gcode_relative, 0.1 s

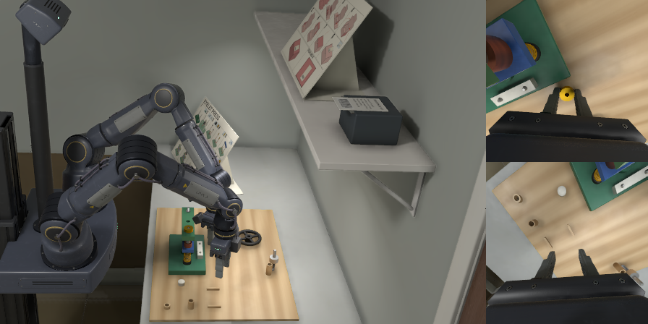R 507 -218 111, 0 0 -100, 41 91 0, 45. L 498 48 25, 0 0 -100, 50 86 0, 29. Base. Camera 354 -1588 1190, 12 88 -47, 99 -9 8

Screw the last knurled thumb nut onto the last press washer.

T2 G91 G1 X-0.2 Y-0.1 Z0.5 A0.0 B0.0 C0.0 S0.3
